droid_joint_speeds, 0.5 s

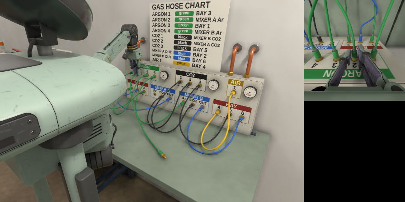R joints -55 112 73 45 -96 -105 6, 808 320 215, 20 -1 -98, 1 100 0, 17. Torso joints 551. Base. Camera -30 -421 519, 73 55 -41, 60 -80 -1

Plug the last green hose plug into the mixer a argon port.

[-0.07, 0.05, -0.06, 0.10, -0.05, -0.07, 0.01, 0.79, 0.000, 0.001, 0.000, -0.001]
